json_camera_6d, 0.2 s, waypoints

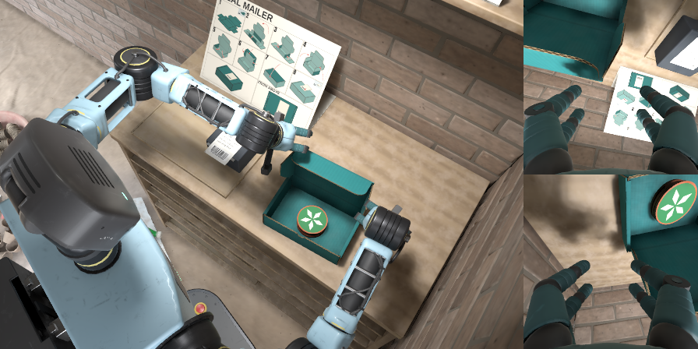R 284 118 1069, 21 7 97, -77 -60 21, 52, tips 19 -35 131, 19 34 131, -19 34 131, -19 -34 131. L 67 -93 1102, 35 -5 94, -91 -26 33, 75, tips 19 46 131, 19 -46 131, -19 -46 132, -19 46 132. Base. Camera 1989, -1 -47 -88
{"right": {"position": [0.284, 0.118, 1.069], "rotation": [-0.605, 0.793, 0.071, -0.767, -0.605, 0.213], "gripper": 0.052, "thumb": [0.019, -0.035, 0.131], "index": [0.019, 0.034, 0.131], "middle": [-0.019, 0.034, 0.131], "ring": [-0.019, -0.034, 0.131]}, "left": {"position": [0.067, -0.093, 1.102], "rotation": [-0.228, 0.965, 0.132, -0.909, -0.260, 0.327], "gripper": 0.075, "thumb": [0.019, 0.046, 0.131], "index": [0.019, -0.046, 0.131], "middle": [-0.019, -0.046, 0.132], "ring": [-0.019, 0.046, 0.132]}, "base": [0.000, 0.000, 0.000]}

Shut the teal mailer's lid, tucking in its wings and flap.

{"right": {"position": [0.299, 0.096, 1.062], "rotation": [-0.651, 0.754, 0.090, -0.732, -0.655, 0.187], "gripper": 0.060, "thumb": [0.019, -0.039, 0.131], "index": [0.019, 0.039, 0.131], "middle": [-0.019, 0.039, 0.131], "ring": [-0.019, -0.039, 0.131]}, "left": {"position": [0.037, -0.106, 1.120], "rotation": [-0.160, 0.987, 0.017, -0.928, -0.156, 0.339], "gripper": 0.067, "thumb": [0.019, 0.043, 0.131], "index": [0.019, -0.042, 0.131], "middle": [-0.019, -0.042, 0.132], "ring": [-0.019, 0.043, 0.132]}, "base": [0.000, 0.000, 0.001]}
